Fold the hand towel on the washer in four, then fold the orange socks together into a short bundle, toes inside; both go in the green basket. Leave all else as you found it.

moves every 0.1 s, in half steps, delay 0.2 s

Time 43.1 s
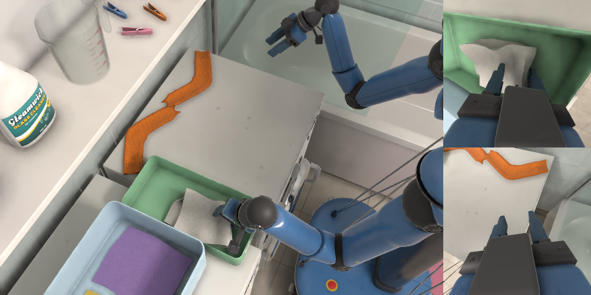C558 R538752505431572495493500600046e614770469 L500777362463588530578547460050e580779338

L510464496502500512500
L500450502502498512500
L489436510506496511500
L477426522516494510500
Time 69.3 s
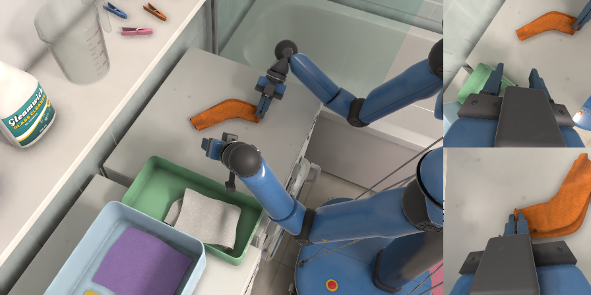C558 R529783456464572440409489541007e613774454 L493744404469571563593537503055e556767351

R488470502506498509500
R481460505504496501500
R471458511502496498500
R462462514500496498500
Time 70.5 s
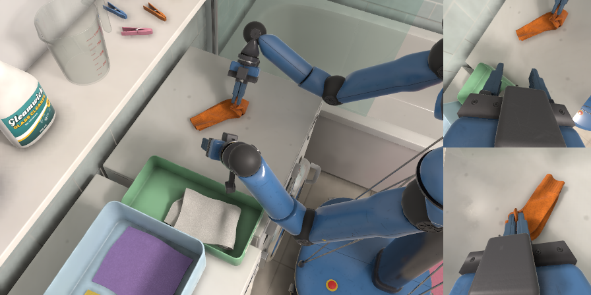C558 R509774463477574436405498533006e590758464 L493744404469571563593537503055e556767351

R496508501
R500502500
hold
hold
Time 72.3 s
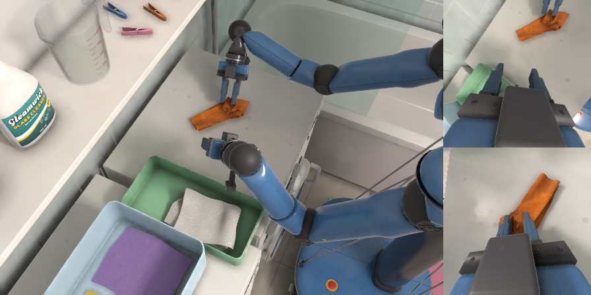C558 R502772465482573434405505532027e581747468 L492745406469571563593536506055e557767353

R525458541502528512540 L477524560506472485500
R540470556502538510540 L471530572503466483500
R547476567501546506540 L468534576501464484500
R546480572501544506528 L472538577503466481500
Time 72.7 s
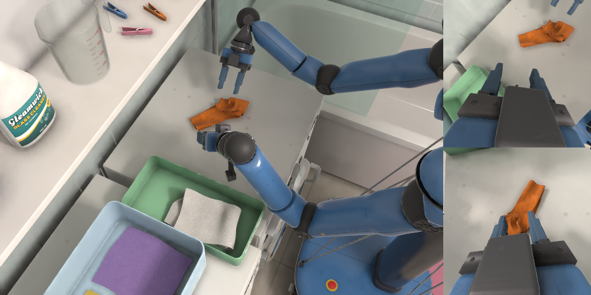C558 R504763470470574440410498543052e585751469 L489749415467572561594527520058e557766357

R544480570501538506500 L476542579505472481500
R539480567503530508500 L485548580505482481500
R533478566507524507500 L492554578507492479500
R529478564507520507500 L496554576509496478500
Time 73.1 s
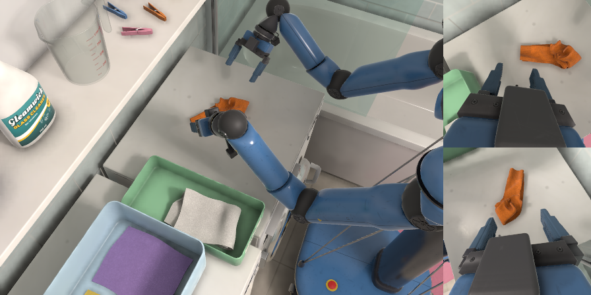C558 R515757487446572456431492572094e599760472 L482759435464577553589511545058e556761368

R528480558507516507500 L497550569507498481500
R521486543507512505500 L498538553506500485500
R512490526505508503500 L499522533505500491500
R506496511 L500510514
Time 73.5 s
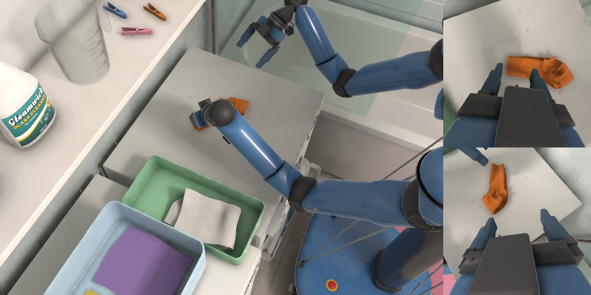C558 R521753499438571467441485580094e603761475 L481770449473579556588496547058e555757373

R502498502
hold
hold
L496506501
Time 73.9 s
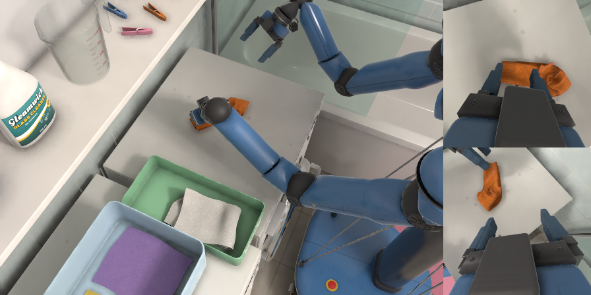C558 R523752503436571471444483581094e604761476 L481773454477579557588492547058e554756374

L492514503500498500500
L487524504500496500500
L483532505500494500500
L486534502
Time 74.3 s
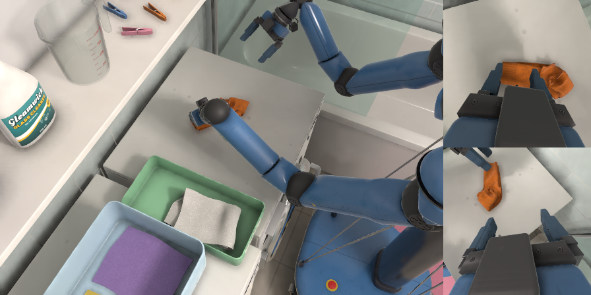C558 R523752503436571471444483581094e604761476 L480775454476579557587492548058e554756374

L492532501500498500500
L498524498
L500514500
L502508500
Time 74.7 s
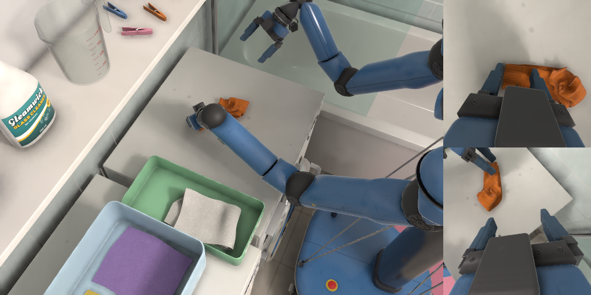C558 R523752503436571471444483581094e604761476 L477783455475579556586492550058e553755374

hold
hold
L502502500500500500488
L507502503
L511500504500500498476
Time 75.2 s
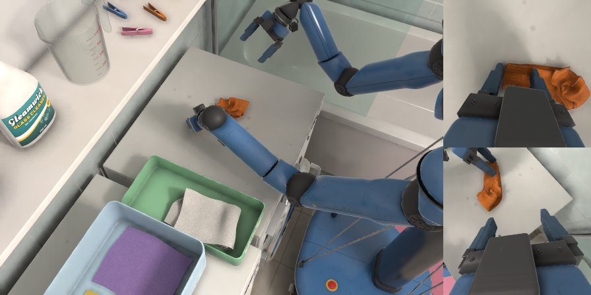C558 R523752503436571471444483581094e604761476 L477784455474579556586492550059e554756374

L513500508
L513502508500500500464
L511500508
L509502507500500500490
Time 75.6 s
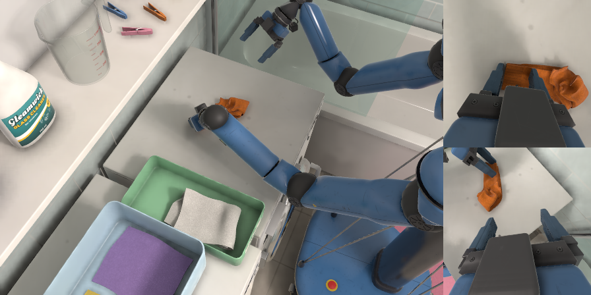C558 R523752503436571471444483581094e604761476 L479784456475579556586492550047e555756374

L509506509500500500490
L510506511500500500490
L512506510500500500490
L511506508
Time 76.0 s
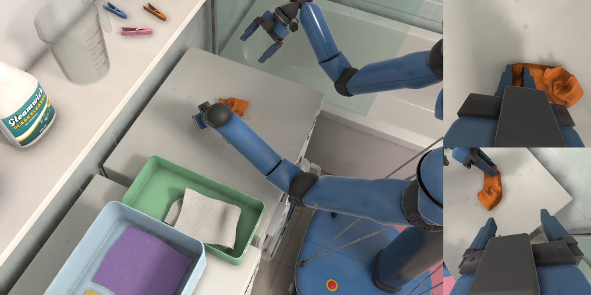C558 R523752503436571471444483581094e604761476 L481784458474579556586492550023e556757375

L507508503500500498493
L502508502500500498493
R498500500
hold
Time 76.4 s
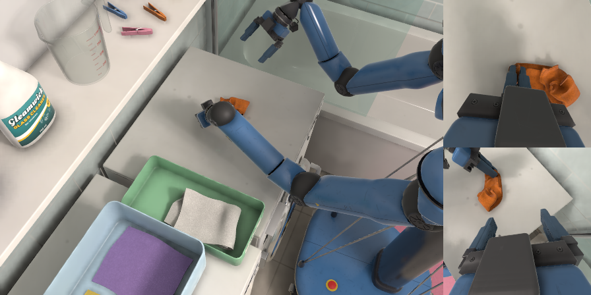C558 R523752503435571471444483581094e604761476 L484784459475578557586491550007e557758375

hold
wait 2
L500496500498500502500
L502490502497498505500
L507474507493498509500
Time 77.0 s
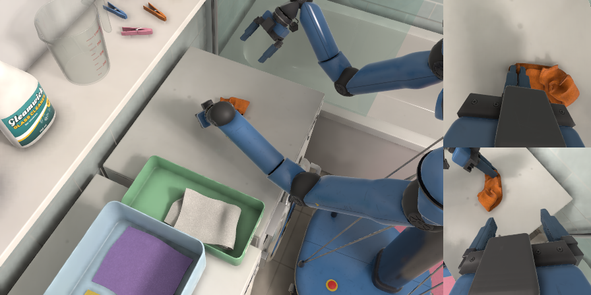C558 R523752503436571471444483581094e604761476 L484784459475578557586491550006e557758375

L514460510492498511500
L521452515492498513500
L527454518492498515500
L532458523492498515500
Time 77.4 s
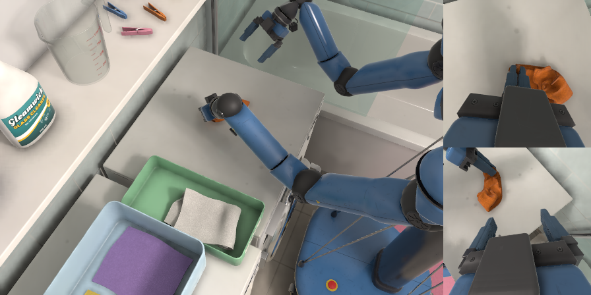C558 R523752503436571471444483581094e604761476 L486778461468579553586500552006e559758377

L537466526490498516500
L539474530490498516500
L541482530490496516500
L541492530490496516500
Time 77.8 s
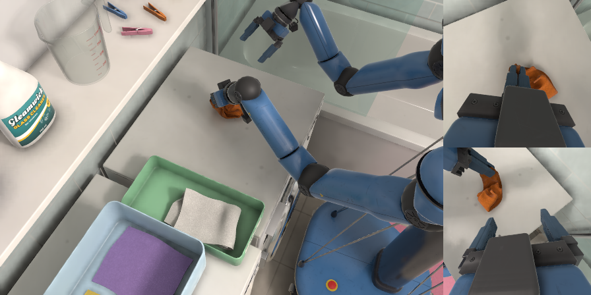C558 R523752503436571471444483581094e604761476 L493769466458578547584514553006e564757382

L541504530491498518500
L536516524491498520500
L527524518491496518500
L516524512492498513500
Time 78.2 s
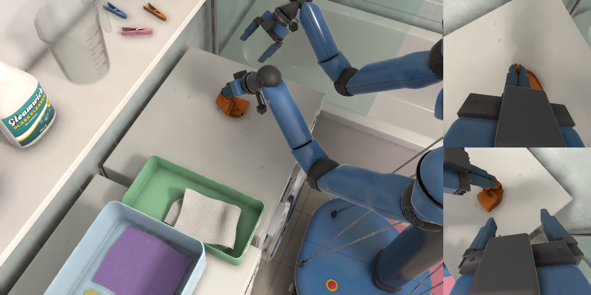C558 R523752503436571471444483581094e604761476 L502769473447574541580528553006e571758387

L509518507495500509500
L505508503
L502502500
hold
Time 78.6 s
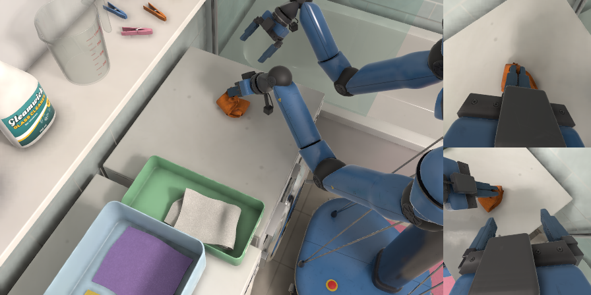C558 R523752503436571471444483581094e604761476 L506773475440571536576538552006e576760388

hold
L500500500498500500524
hold
hold
hold
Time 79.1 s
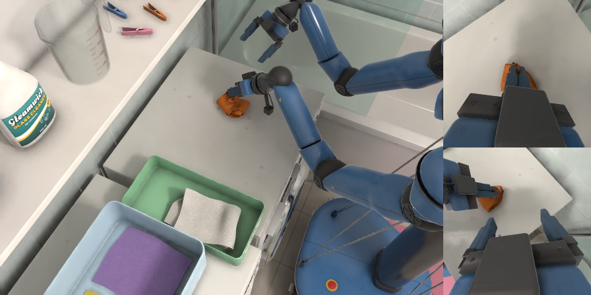C558 R523752503436571471444483581094e604761476 L506773475440571536576538552006e576760388

hold
hold
hold
L507500503
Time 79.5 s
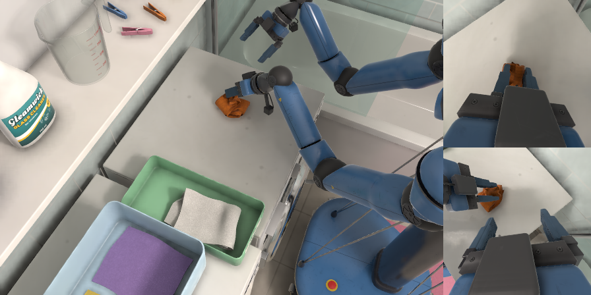C558 R523752503436571471444483581094e604761476 L506773475440571536576538552030e576760388

L513500508
L523500515
L530500521502498500522
L534496525
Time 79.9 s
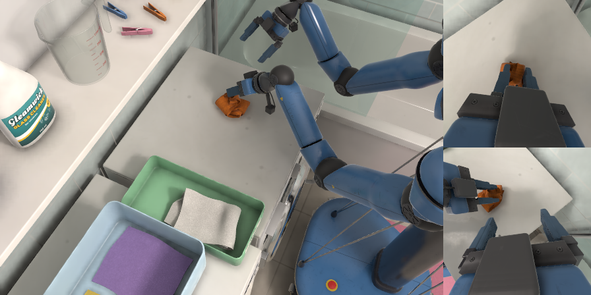C558 R523752503436571471444483581094e604761476 L508773476440571536576538552030e577760388

L534490525500500500540
L527476518498502498540
L515466508499506496540
L501466496498514490535
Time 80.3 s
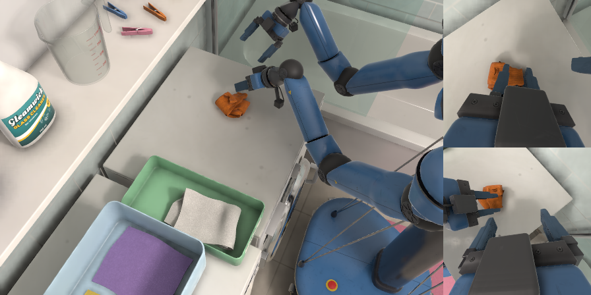C558 R523752503436571471444483581094e604761476 L515772481440571536576538553040e580758391

L487474484497524482529
L478486475496534474500
L473496470495540470504
L474498468497540470500
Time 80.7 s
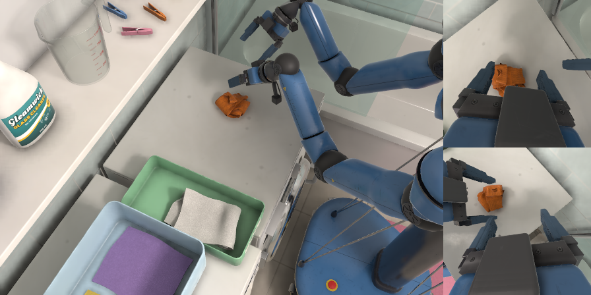C558 R523752503436571471444483581094e604761476 L515765480453577542586531541091e576756392

L478500467497536472500
L484500474496528478500
L490498485498518486500
L495498493
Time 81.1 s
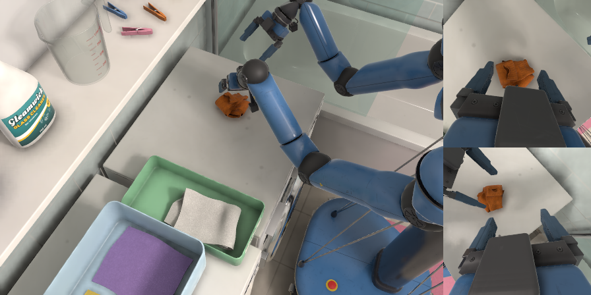C558 R523752503436571471444483581094e604761476 L509765473483586549598512514094e564753389

L500500498500502498500
hold
hold
L498504498497494494500
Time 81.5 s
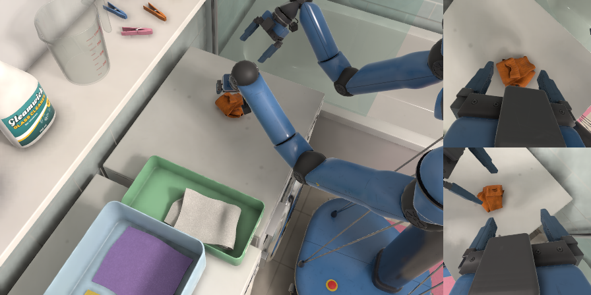C558 R523752503436571471444483581094e604761476 L508765472490587549599507507094e560750388

L494510501494486487500
L490518504489478480500
L490524504485472472500
L497528505485474472500
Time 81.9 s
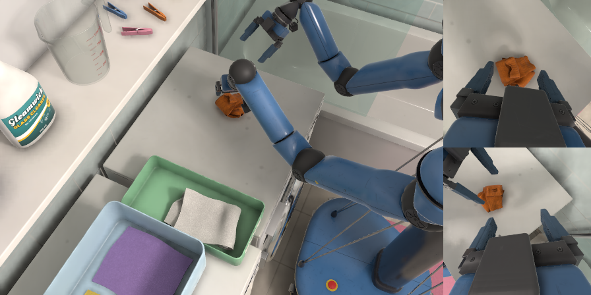C558 R523752503436571471444483581094e604761476 L507767472493589545599501514094e559748389

L503528508486478478500
L514522514492486485500
L526514520497494492500
L534506521499498496500
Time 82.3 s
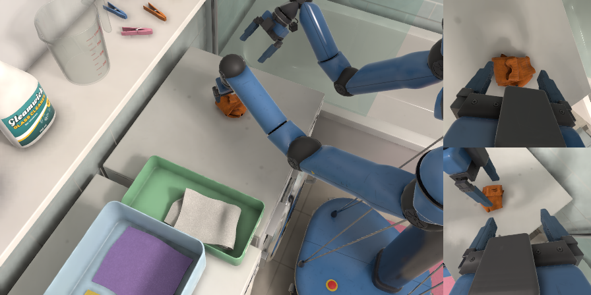C558 R523752503436571471444483581094e604761476 L508774474503594534593484534094e555739394

L536500521
L536498521
L536494521500504502500
L533484515501510508500
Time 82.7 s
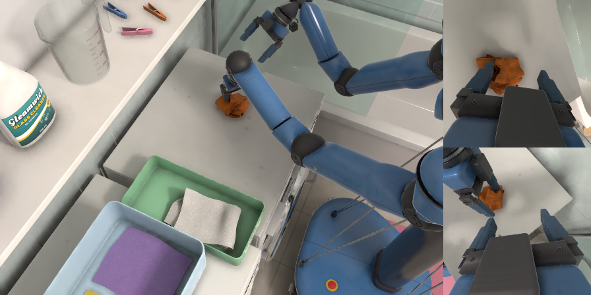C558 R523752503436571471444483581094e604761476 L514774478505594534592483535094e557739396

L526472508504516512500
L510470496506526513500
L492472487507536515500
L474480480511542516500
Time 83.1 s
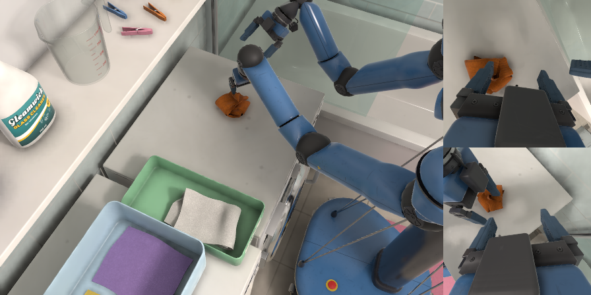C558 R523752503436571471444483581094e604761476 L520770481502593536596488525094e561741398

L463484474512546514500
L461488472512546514500
L463488474510542515500
L474490480508534511500
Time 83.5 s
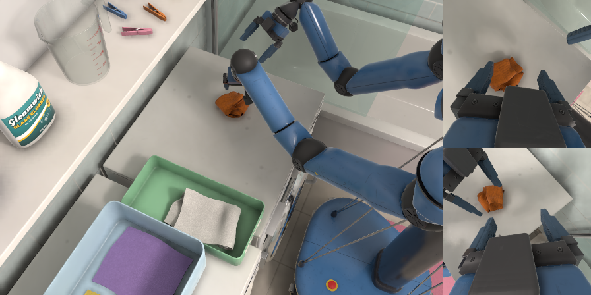C558 R523752503436571471444483581094e604761476 L514766476504591542600499492094e559743394

L484492488505522505500
L493496493503510504500
hold
L500500500500500500500
